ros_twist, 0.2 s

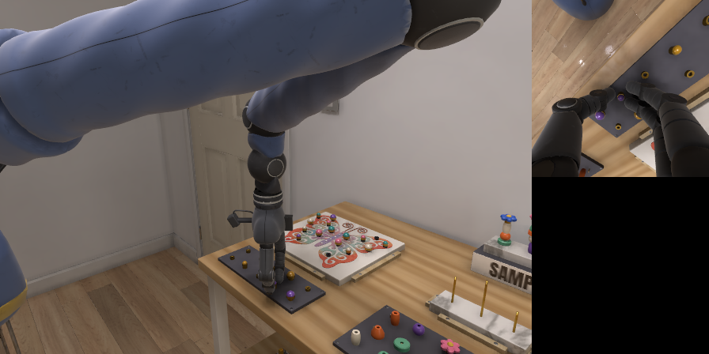R 491 -465 31, 0 0 -100, 95 30 0, 16, tips 0 -20 177, 15 18 178, -15 19 178. Camera -160 -796 512, 84 43 -32, 45 -89 -4

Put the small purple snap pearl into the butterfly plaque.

twist: {linear: {x: 0.000, y: 0.002, z: -0.003}, angular: {x: 0.00, y: 0.00, z: 0.00}}
gripper: {position: 0.016}
thumb: {thumb_x: 0.000, thumb_y: 0.000, thumb_z: 0.000}
index: {index_x: 0.000, index_y: 0.000, index_z: 0.000}
middle: {middle_x: 0.000, middle_y: 0.000, middle_z: 0.000}
